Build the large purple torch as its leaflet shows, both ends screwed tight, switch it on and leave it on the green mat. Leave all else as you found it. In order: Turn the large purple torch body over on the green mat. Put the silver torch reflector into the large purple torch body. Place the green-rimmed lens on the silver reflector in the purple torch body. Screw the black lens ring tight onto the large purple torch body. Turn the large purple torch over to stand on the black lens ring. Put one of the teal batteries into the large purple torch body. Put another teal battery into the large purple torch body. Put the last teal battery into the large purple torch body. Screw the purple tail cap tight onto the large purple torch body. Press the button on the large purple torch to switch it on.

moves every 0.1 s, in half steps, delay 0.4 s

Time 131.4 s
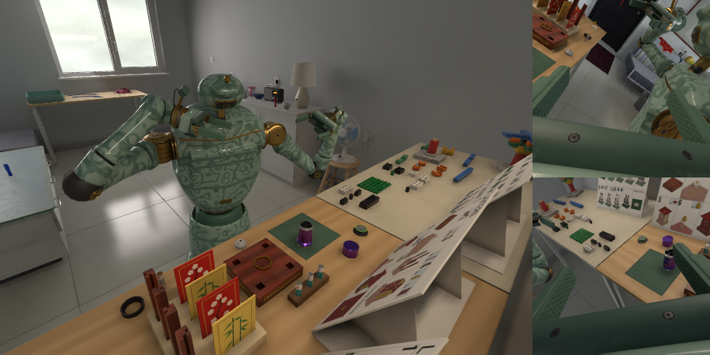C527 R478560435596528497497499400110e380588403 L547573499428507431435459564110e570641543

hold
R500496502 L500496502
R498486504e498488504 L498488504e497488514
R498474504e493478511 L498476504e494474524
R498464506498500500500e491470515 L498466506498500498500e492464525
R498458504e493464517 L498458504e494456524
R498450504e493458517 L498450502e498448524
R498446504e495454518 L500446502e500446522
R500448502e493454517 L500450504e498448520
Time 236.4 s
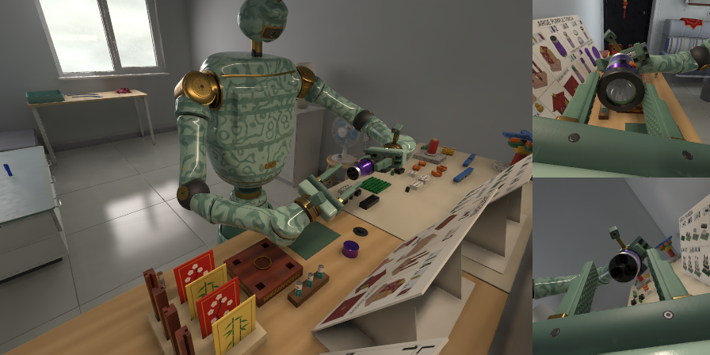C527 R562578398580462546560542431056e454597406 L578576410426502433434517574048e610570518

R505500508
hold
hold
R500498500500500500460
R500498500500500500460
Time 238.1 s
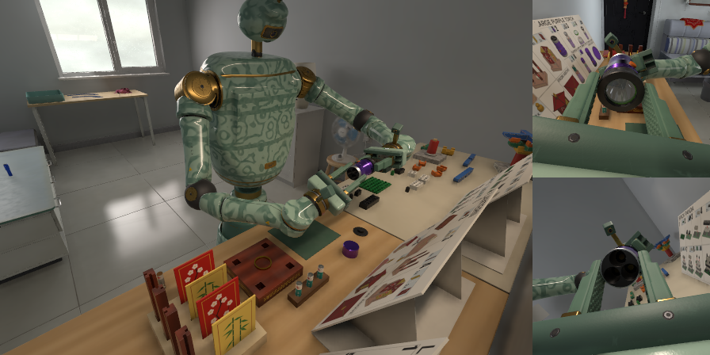C527 R568578404581462545559542430038e459598409 L578576410426502433434517573048e610570518

hold
hold
hold
hold
R481500488498498504500 L517500515504500504500
R466502479493492507500 L532500527507498509492
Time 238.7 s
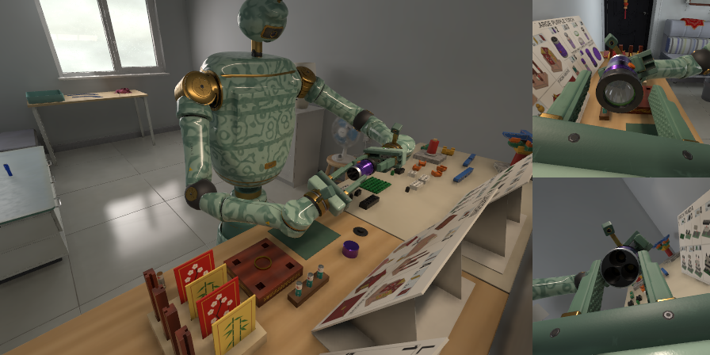C527 R568578404581463545558542430038e459598409 L578576410426501433434517573066e610571519

R467504485487486513500 L532498527513494515500
R478508496480482518500 L522498520516494523482
R484512503480480520500 L517498515518494526500
R484514505482480521500 L513498513520492526489e504494522
R483514509482480523500 L511496511518492528500e504496520
R483516511484480527500 L509496511516494527496
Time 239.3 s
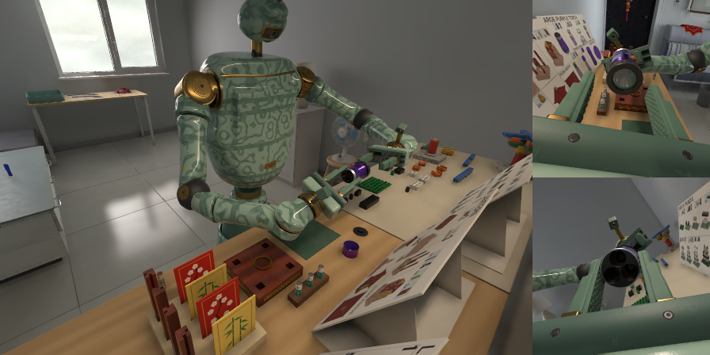C527 R563579401580470552560542432038e454595403 L583576415427500431431508572058e611570523

R485520513486482529500 L509498511518496528500
R487522515486486529500 L509496511516496527500
R487524517486492529500 L507498511512496521500
R488524519485494531500 L505498508511496517500
R490526519485500531500
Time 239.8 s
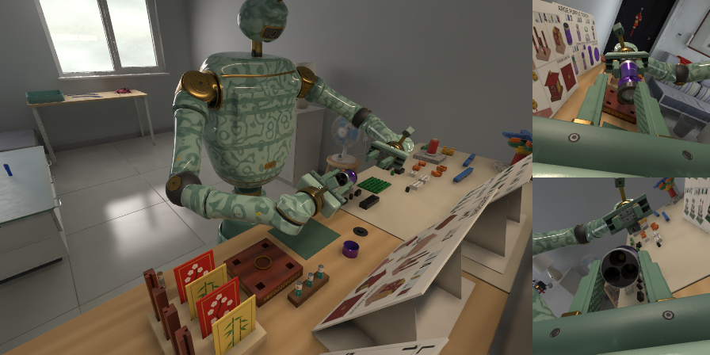C527 R559584402572497570564544436038e453584392 L587576418433494426429478566031e612570529

R490528519483504531500
R490530519484508529500
R492530519482514529500
R496530518482516525500
R497532516480518522500
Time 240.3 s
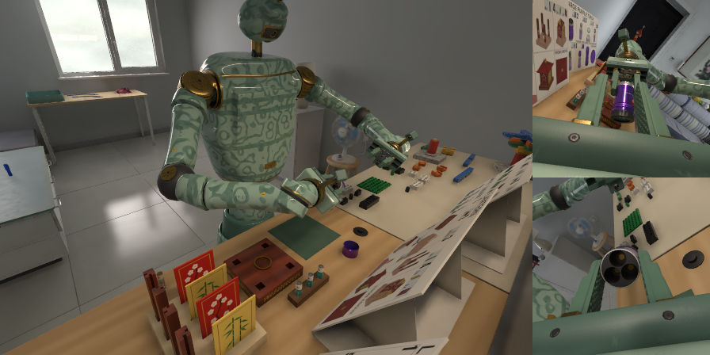C527 R555591407563527573554552434038e451576386 L589576420437490423432458560031e612570533

R497532516480520520500
R495530514478522518500e496494498
R495530512477522516500
R497532510477520516500
R497532508477520516500
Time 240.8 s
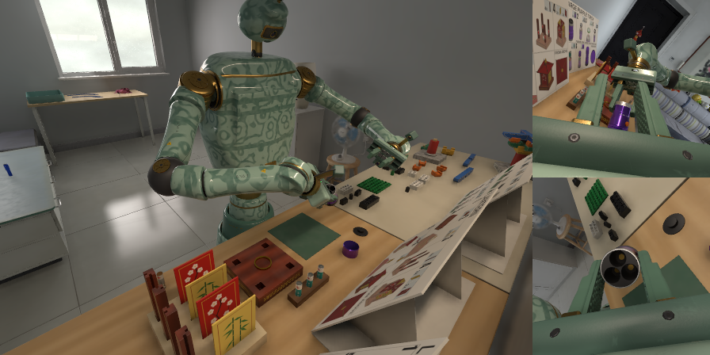C527 R554600412561555558531550419038e448571383 L589576420437490423432458560031e612570533

R497532508475520516500
R496532506473518516500
R496532502473516516500
R496534500474514520500
R494532499476512520500
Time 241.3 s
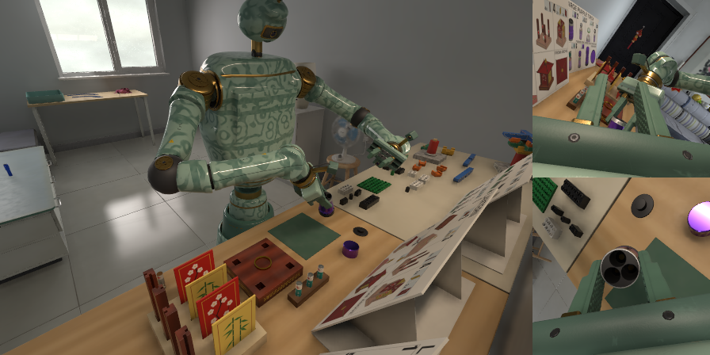C527 R553609415559574531507533406038e449570382 L589576420437490423432458560031e612570533

R494528499478510518500
R494520499485508515500
R496510500491504509500
hold
R500498500500500500500
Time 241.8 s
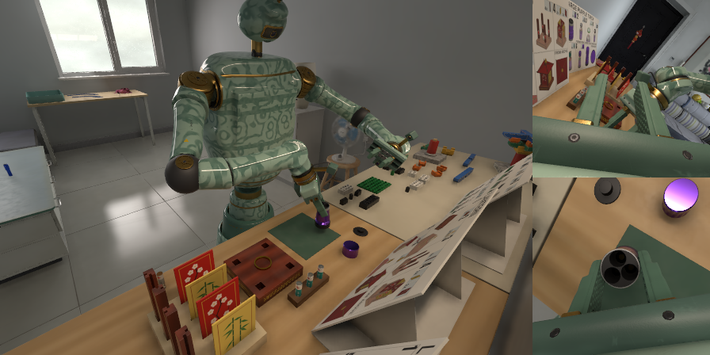C527 R552618415548588502490509401038e460569383 L589576420437490423432458560031e612570533

R500498500
hold
hold
hold
R500502500
R500506500
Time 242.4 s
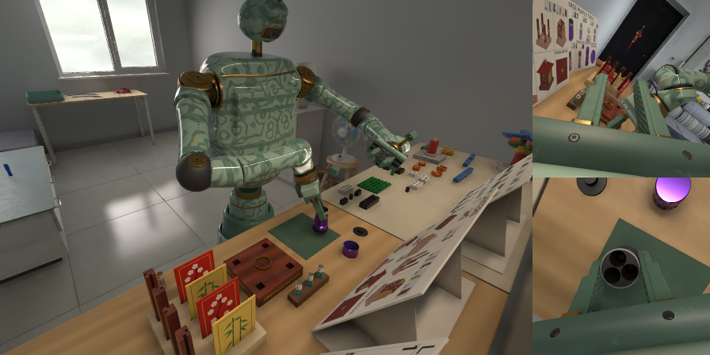C527 R552621415542591494486500401038e465568383 L589576420437490423432458560031e612570533

R498508502
R498508502
R498508500
R500508500
R500506500
R500506502
R500500500
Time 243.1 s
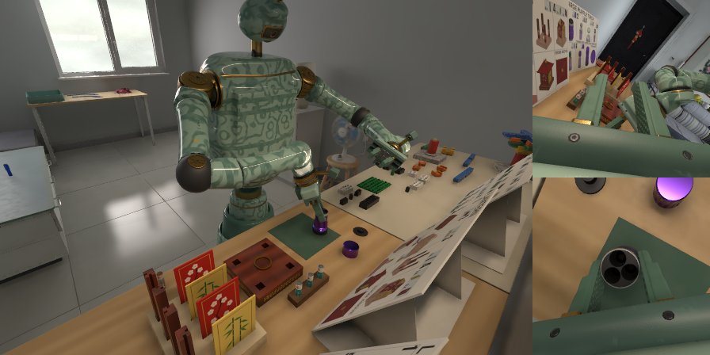C527 R551623415542591494486500401038e465569383 L589576420437490423432458560031e612570533

hold
hold
hold
hold
hold
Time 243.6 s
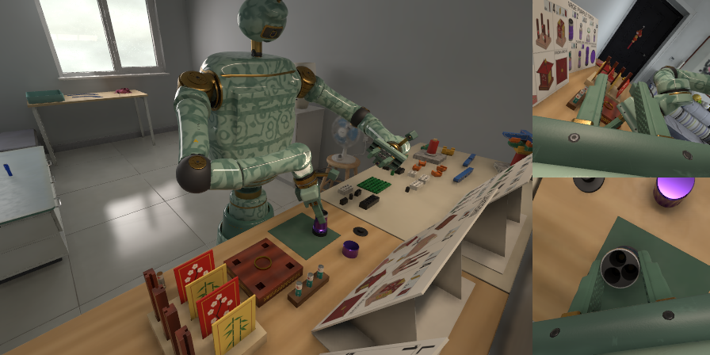C527 R551624415542591494486500401038e465570384 L589576420437490423432458560031e612570533

R500500502500500500521
hold
hold
R500498500
hold
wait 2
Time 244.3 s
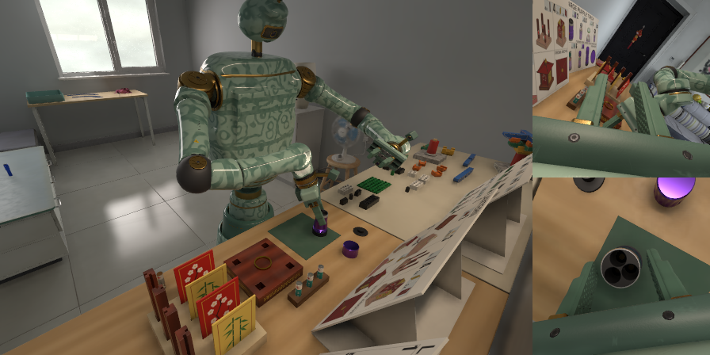C527 R551624415542591494486500401059e465570384 L589576420437490423432458560031e612570533

R486472503 L481502488
R472446502500502500497 L464504477
R467444487500514500507 L460502475
R469452467500526502491 L468500475
R473464444502530504500 L483498485
R474476424502532502492
R477490414500532502500
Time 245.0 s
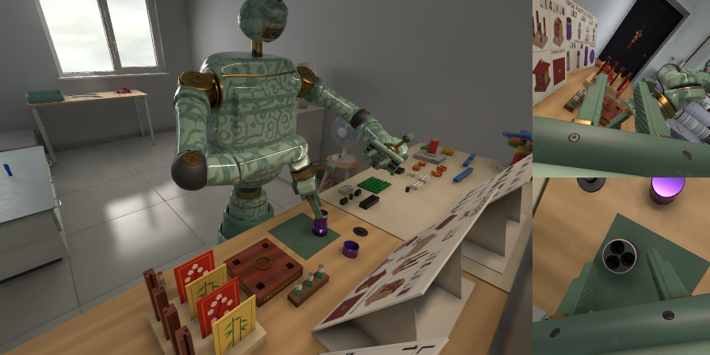C527 R548617415542591493484500401056e463567382 L584576417437490423432458561031e611572531

R480498408500530502492
R484506404498530500500 L500500502
R486514406498530498500
R489524415498530498500
R490532423498532498500
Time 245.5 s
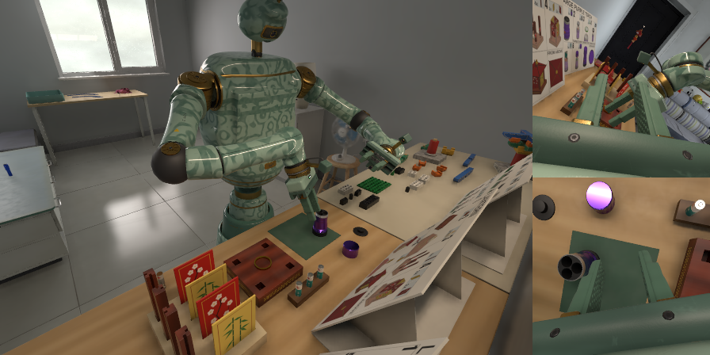C527 R541610395536591482456500410031e454561379 L581576414437490423432458560031e610573528

R496532448496526498500
R501528470496520498503e506506502
R499514488
R500502498498502500495
hold
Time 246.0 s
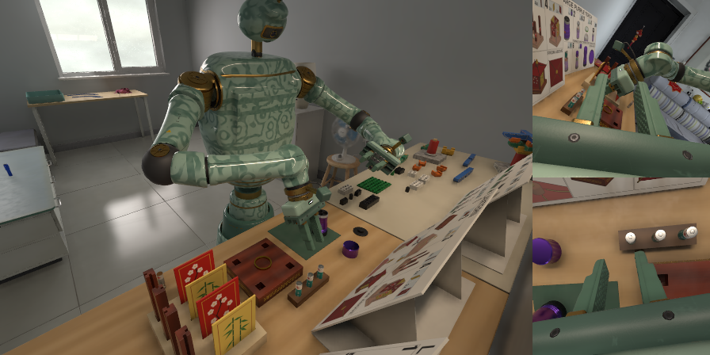C527 R538617372530591472432500427031e449562379 L581576414437490423432458560031e610573528

hold
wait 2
R505518492502500498500
R511534485
R513536485
R511528489
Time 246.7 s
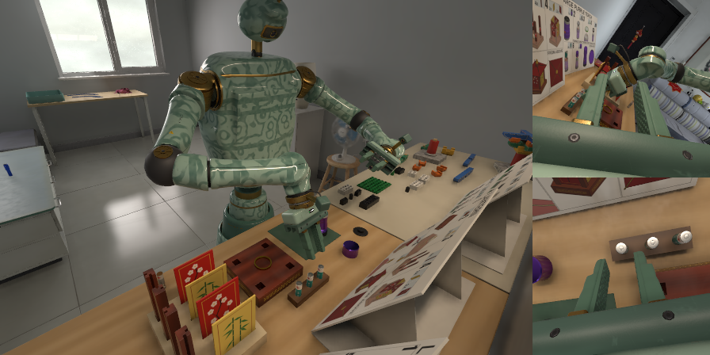C527 R538620369529590468427499431029e450562379 L581576414437490423432458560031e610573528

R507518493
R502512496
R500506498
hold
hold
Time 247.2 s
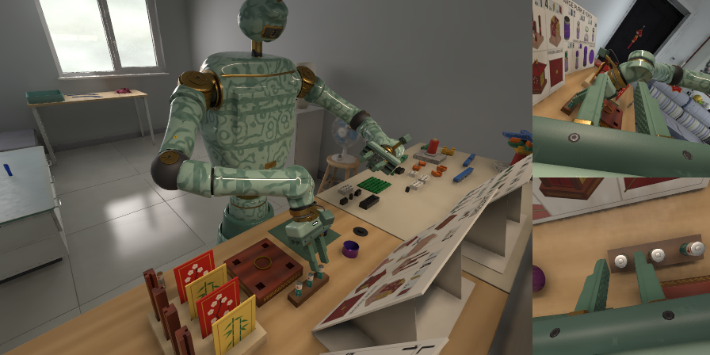C527 R541627366530590469427501431029e452566381 L581576414437490423432458560031e610573528

R500498502500500500471
hold
hold
hold
hold
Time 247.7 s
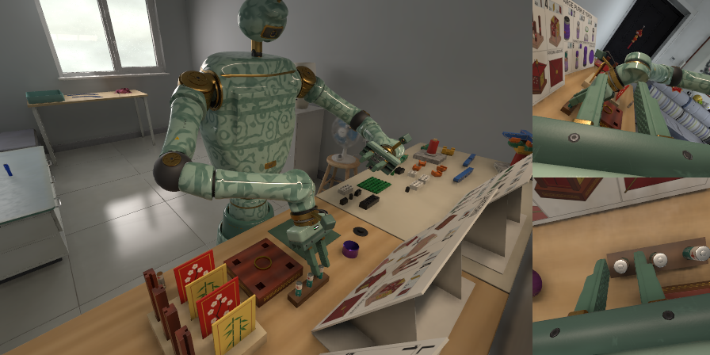C527 R541629365530590469427501431029e453567381 L581576414437490423432458560031e610573528

hold
R500472502502500496500
R502446504507498493500
R505446508513494485500
R509456513520492478500
R511462513526490476500
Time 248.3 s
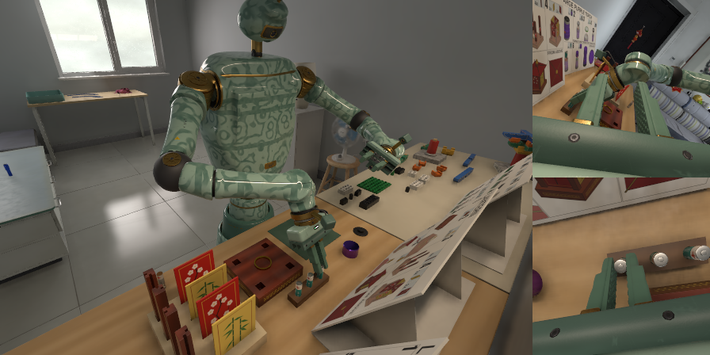C527 R541628366530590470427501431013e453567381 L581576414437490423432458560031e610573528

R511466515528490478500
R512466519528488480500
R512466521530486482500
R512466521531486487500
R514468523531486489500
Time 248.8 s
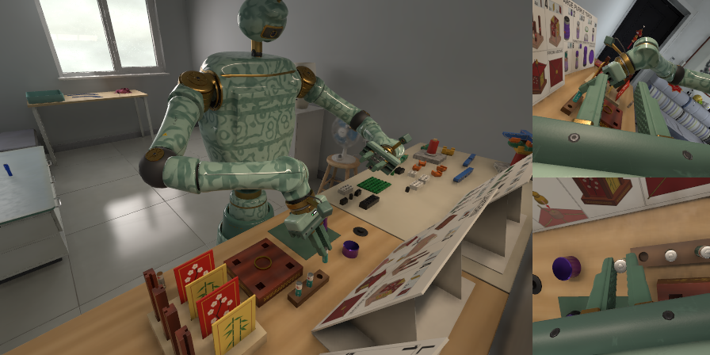C527 R543615368546588488434525429013e446564380 L581576414437490423432458560031e610573528

R516468525531484489500
R516470527531484491500
R516468529529482490500
R517468532529482490500
R521466534529482490500
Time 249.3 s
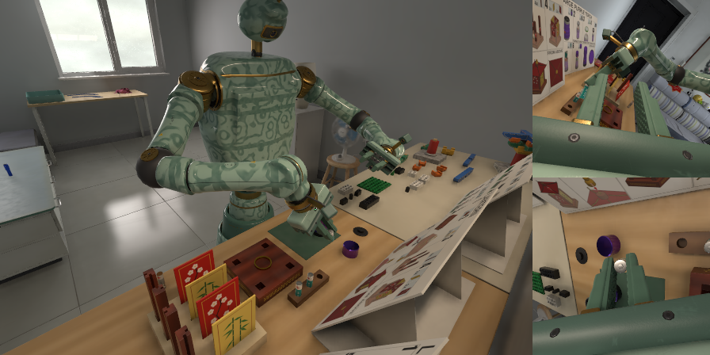C527 R547606374557580519448553434013e445564380 L581576414437490423432458560031e610573528

R523466538529482486500
R527464540528484482500
R529464541524488480500
R531464541522494476500
R533464539520500472500
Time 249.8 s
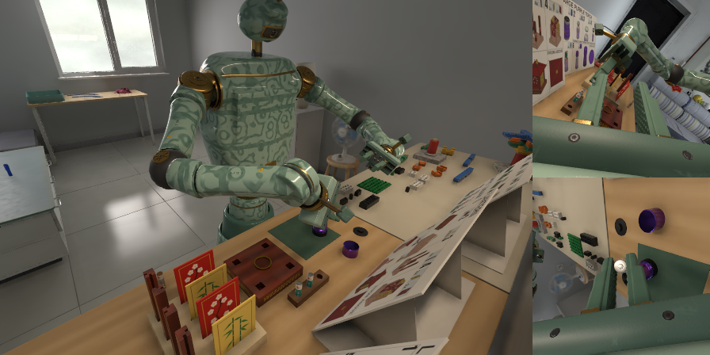C527 R552598383558564550464575445013e452565380 L581576414437490423432458560031e610573528

R533466539519508469500
R531466535516514471500
R530466531514520473500
R528468524514522475500
R524470522516524477500
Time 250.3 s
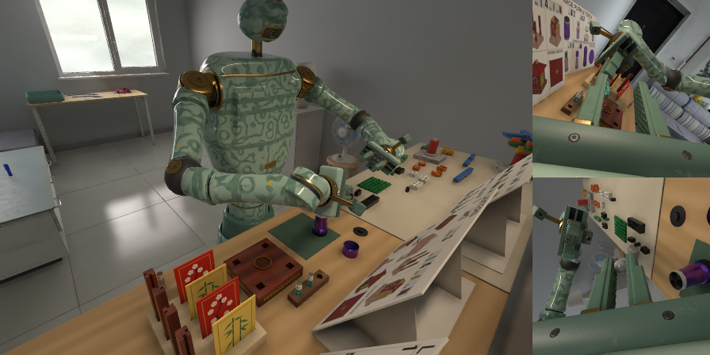C527 R561588394566537565486591461013e458571384 L581576414437490423432458560031e610573528

R520472520516526479500
R517474515513522483500
R513478511511516489500
R506488504506510495500
hold
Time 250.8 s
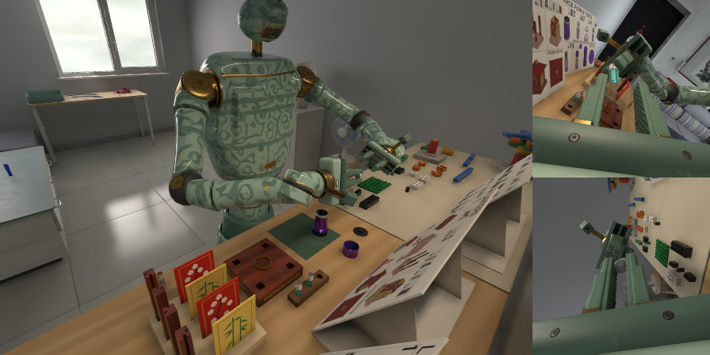C527 R569579401584511553502597476013e455584392 L581576414437490423432458560031e610573528

R500498502500500498500
R500500502
hold
L498498498
L489498483500498500500
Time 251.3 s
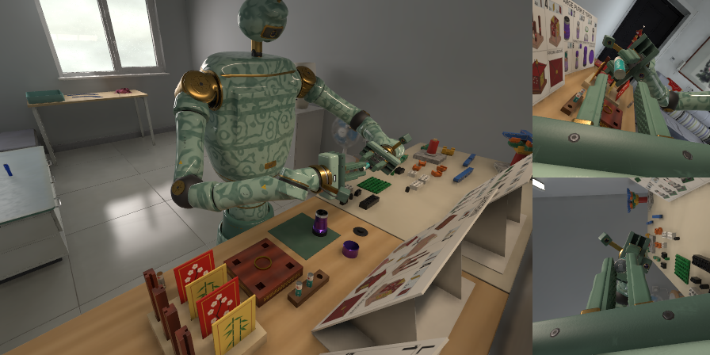C527 R571576402590502544507598482013e454589397 L581576414437490423432458560031e610573528

L480496470
L480496474
L485496485
L495498494
hold
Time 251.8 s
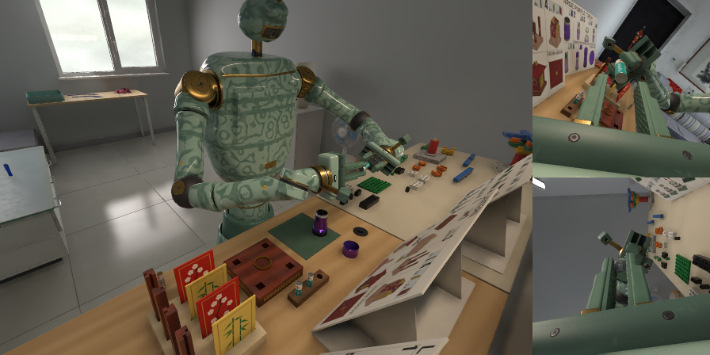C527 R571576403590501544507598482013e454590398 L580576411438490422432458560031e610573526

hold
L498498502500500500469
hold
hold
L500500500
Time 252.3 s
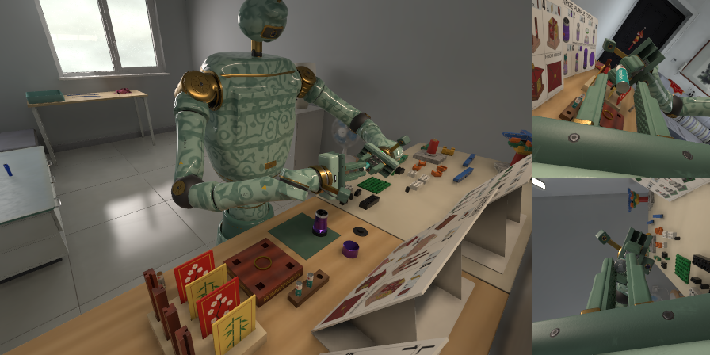C527 R571576402590501544507598482013e454590398 L577576408438490422432458560031e609574522

hold
hold
hold
R500498502500500500518
hold
hold
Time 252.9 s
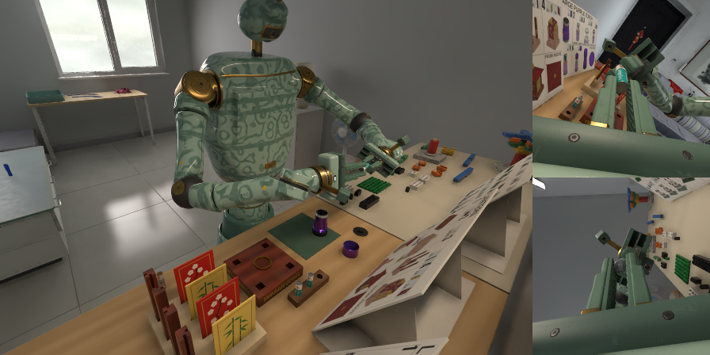C527 R571576402590501544507598482013e454590398 L577576408438490422432458560013e609574522

hold
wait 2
R482498480498496504500 L512502519504502498500
R463498463494490505500 L523508536510506495500
R459500462489484511500 L515510535521514492500
R464506469486478519500 L502512522527518488500
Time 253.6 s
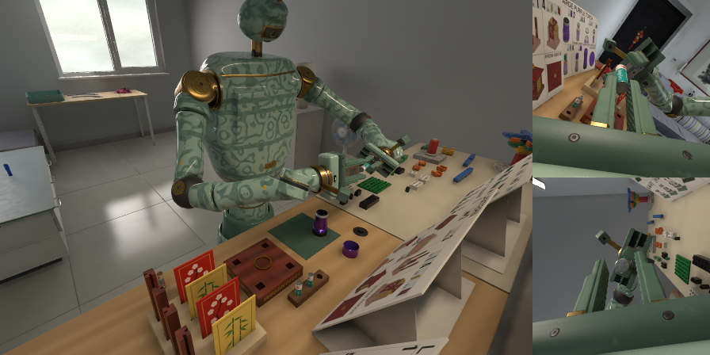C527 R571576403590501544507598482031e454590398 L577576408438490422432458560013e609574522

R464510471486474521500 L495514516531516487500
R460514471486474523500 L491514513533516485500
R458516470486478527500 L487512513535514485500
R458520470486482529500 L483512511535512487500
R457526468485488531500 L479512508535508487500
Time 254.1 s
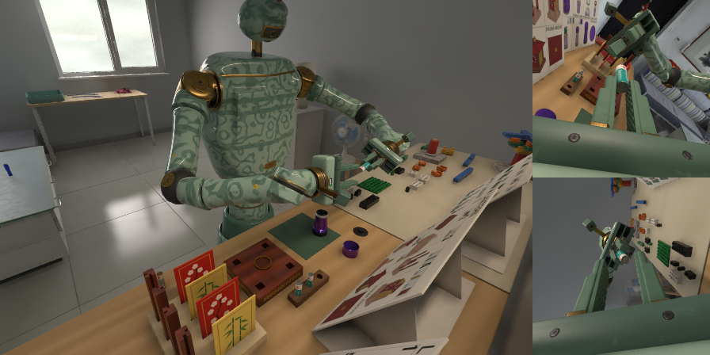C527 R563577394582515555500597474031e451582390 L580578415431507428435452559013e614566526

R455530466483494531500 L477512506535506485500e509438469
R455536466480502528500 L474512504536502483500
R458538468476508526503 L472512504534500483500
R462540471474514522500 L472514502534496483500
R468540471474518518496 L470514501534494481500
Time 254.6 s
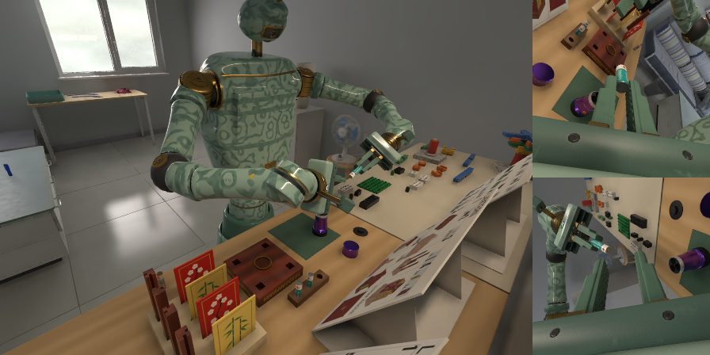C527 R551583385564543564480590460031e451568382 L576582418427537443434442547013e618551520

R472538474473520514500 L468514499532492479500
R476536476471520512500 L468514497530488478500
R480536478471518510500 L470516497526486476500
R482536478469518509500 L470516497526486474500
R482534480469518511500 L470516497524486474500
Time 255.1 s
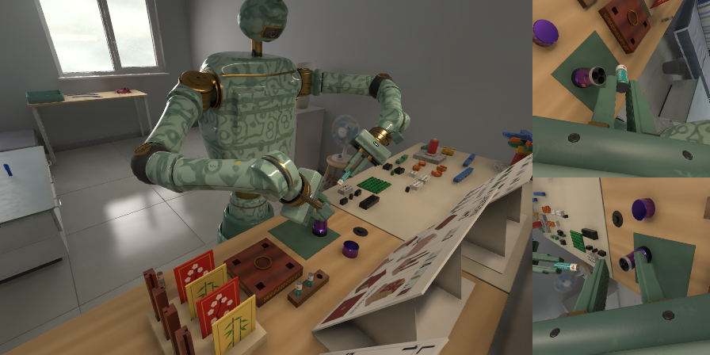C527 R541594376559568544457572445030e443562379 L568586418436564457424441525013e618534510

R484534481469518511500 L472518498524484474500
R486534481469516511500 L476520496522484474500e437438435
R488534481471514516500 L478522496520486472500e429444434
R488534481470514518500 L478522498522486472500
R489534483472512520500 L482520500522486472500
